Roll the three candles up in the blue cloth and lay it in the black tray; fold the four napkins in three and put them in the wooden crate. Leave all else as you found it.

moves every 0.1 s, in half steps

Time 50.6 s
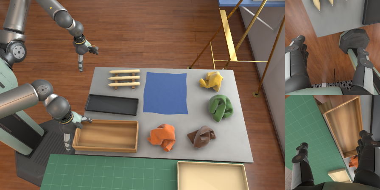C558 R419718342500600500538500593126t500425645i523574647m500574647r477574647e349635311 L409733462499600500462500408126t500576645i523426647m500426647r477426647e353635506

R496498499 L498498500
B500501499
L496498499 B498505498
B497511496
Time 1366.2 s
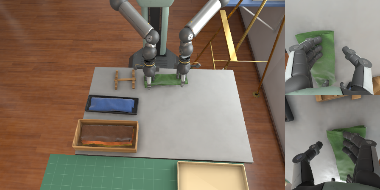C558 R501766442499599483506517598053t500464645i523534646m500535647r477534647e462672514 L550767447499599483493483402052t500535646i523466647m500466647r477466647e598670511

R498502502 L498504504
R498502502 L498504502
L500502502
R498502504 L500502502
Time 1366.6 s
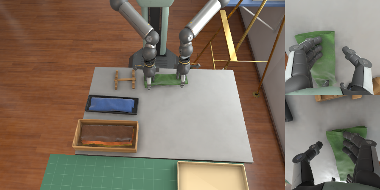C558 R501767442499599483506517598053t500464645i523534646m500535647r477534647e462672514 L550768447499599483493483402052t500535646i523466647m500466647r477466647e598670510

L498502504
R498502506 L498504506
R499502510 L501504508r500499500
R499502514 L501504512i500499500r500498500
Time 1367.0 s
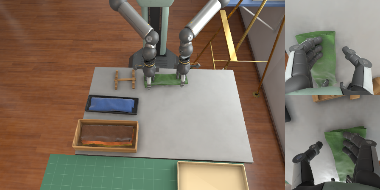C558 R501767443499599483506517598053t500464645i523534646m500534647r477534647e461672514 L550768447499599483493483402051t500535646i523467646m500466646r477467647e598670510

R501502516 L499502514t500501499i500498500m500499500
R501502518 L499502516r500497500
R499502522 L501502518m500498500r500497500
R497502522r500501500 L501504520i500497500r500497500
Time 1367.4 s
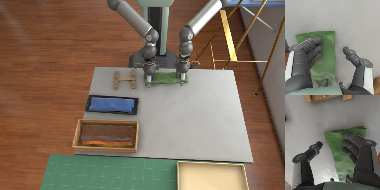C558 R501768447499599483506517598052t500464645i523534646m500534646r477534646e458671514 L550768450499599483493483402052t500536645i523467646m500466646r477466646e600670511

R498502524 L501504520r500497500
R500502526 L501502522i500497501
R500502528 L501502522i500497501m500498501
R500502530i500502501 L501504522i500497501m500498501r500497501
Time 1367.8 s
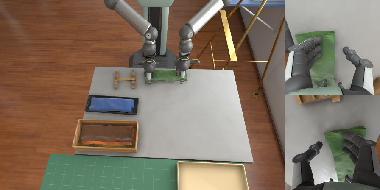C558 R501768452499599483506517598052t500464645i523534646m500534646r477534646e454670514 L550768454499599483493483402052t500536645i523466646m500466646r477465646e603670512

R500502528r500502501 L501504522m500498501
R500502526 L502504524
R500502526 L502504524i500497501
R498502526i500503501 L501504522
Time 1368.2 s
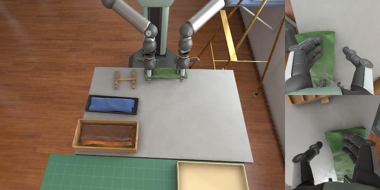C558 R502767457499599483507517598052t500464645i523534647m500534646r477534647e451669515 L551768458499599483493483402053t500536645i523466647m500466647r477465646e605669513

R498502526 L501504520i500497501m500497500
R499502522r500502500 L501504518r500498501
R499502520i500503500 L501502518
R499502518r500502500 L501504516
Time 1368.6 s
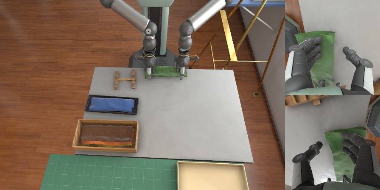C558 R502767461499599483506517598052t500464645i523534647m500534646r477534647e448668515 L551768461499599483493483402054t500536645i523465647m500464647r477465647e607669514

R499502514r500502500 L501504514i500497500m500499500
R499502510r500502500 L501504510
R499502508 L501504508
Lm500500501
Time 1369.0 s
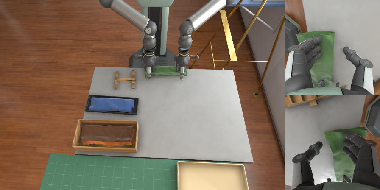C558 R502767463499599483507517598053t500464645i523535647m500534646r477535647e447667515 L551768463499599483493483402054t500536645i523465647m500464647r477465647e608669514

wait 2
L500502504m500501500r500498500
hold
Rr500501500 Li500499500
L500498504r500499500
L500494504498500500500
L498490504
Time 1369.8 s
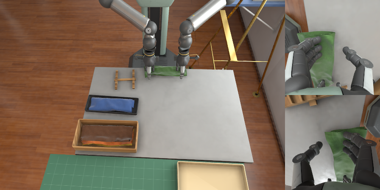C558 R502767463499599483507517598053t500464645i523535647m500534646r477535646e447667515 L551767463499599483493483402053t500536645i523464647m500465647r477464647e608669515

L498484504496498500500i500501500r500501500
L498480504
L498480506496500500500
Rr500500501 L499480512490502503500i500501500
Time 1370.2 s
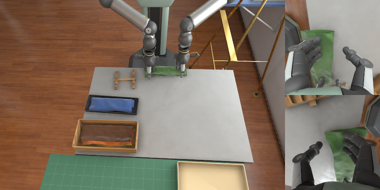C558 R502767463499599483507517598053t500464645i523535647m500534646r477535646e447667515 L551764464499598480494480402053t500536645i523464647m500465647r477465647e610667516

Ri500501501 L499480520486502505500
L500484528484500505500
L500488534482500505500
R498504502r500501500 L501494540480502503500
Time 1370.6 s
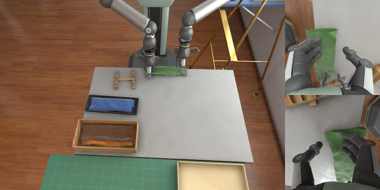C558 R502767463499599483507517598053t500464645i523534647m500534646r477534647e447667515 L551761469495595469494469405053t500536645i523465647m500465647r477465647e617666520

L503496544480502501500
Rr500501499 L501496546480500501500
R500502502i500502500 L501498544480500501500
L501500540482500499500
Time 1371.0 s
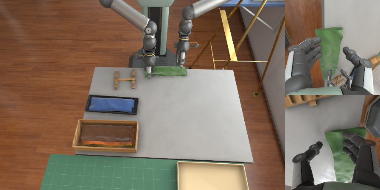C558 R502767463499599484507516598053t500464645i523534647m500534646r477535646e447667515 L552760477493589455494454411053t500536645i523465647m500465647r477465647e623667523

R498502502 L500506536480500499500e502502500
Rr500500501 L500514528478500501500
L499522522478500501500t500501501i500499500m500499500r500499500
L501528516478500501500
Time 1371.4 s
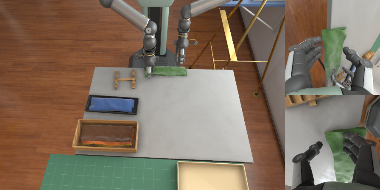C558 R502767463499599483507517598053t500464645i523535647m500534646r477535647e447668515 L552763483493581441495441419053t500536645i523465647m500465647r477465647e623670522

L499528510480500501500t500501500
L498528504484500499500
L498526498490500499500t500501500m500499500r500499500
L498522496492500501500
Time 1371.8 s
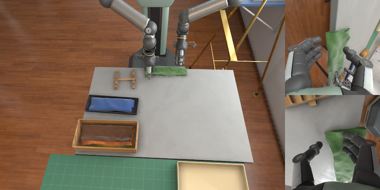C558 R502767463499599483507517598053t500464645i523535647m500534646r477535647e447668515 L552768484493574433495432427055t500537645i523464647m500465647r477464647e621676520

Rr500500499 L500518496494500500500
L500514498496500500500
L498508500496500500500
hold
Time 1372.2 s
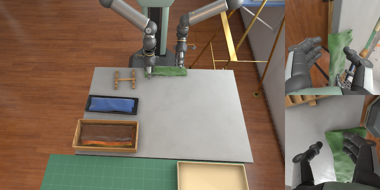C558 R502768463499599483506517598053t500464645i523535647m500534646r477534646e447668515 L552772483492571429496429430056t500538645i523464647m500464647r477464647e622680520

Rr500500501
hold
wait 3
L498498500
L496498500
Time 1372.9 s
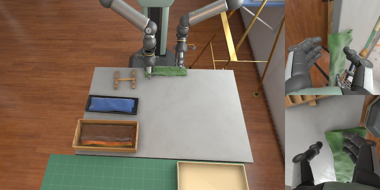C558 R502767463499599483507517598053t500464645i523535647m500534646r477534647e447668515 L552772482492570429496429430056t500538645i523464647m500464647r477464647e622680520

hold
hold
hold
L498500500t500501500i500499500m500499500r500499500
Rr500501500 L498500496i500498500m500498500r500498500
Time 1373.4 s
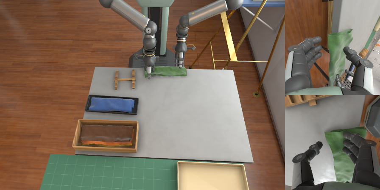C558 R502767463499599483507517598053t500464645i523535647m500534646r477534647e447668515 L552772482492570429496429430056t500538645i523464647m500464647r477464647e621680519

L500502494t500502500i500497500m500497500
L499502492500502500500i500498500m500498500
L497502490t500503500i500497500m500497500r500497500
L497502488
